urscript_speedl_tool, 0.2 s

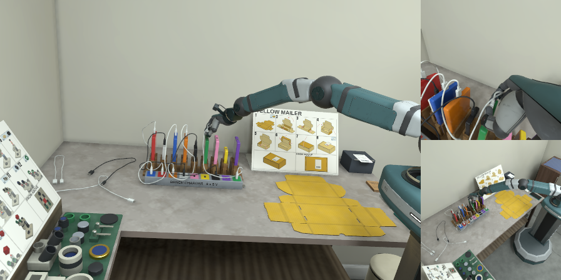R 30 526 1390, -51 86 -4, -11 -1 99, 2, tips 18 35 107, 18 59 108, 7 45 62. Base. Camera 707, 4 37 93, 100 -10 0

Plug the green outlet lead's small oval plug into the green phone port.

speedl(in_tool([0.000, 0.000, 0.000, 0.00, 0.00, 0.00]), a=5)
rq_move(255)
set_thumb([-0.001, 0.005, 0.001])
set_index([0.000, -0.005, 0.002])
set_middle([0.000, 0.000, 0.000])
set_base([0.000, 0.000, 0.00])
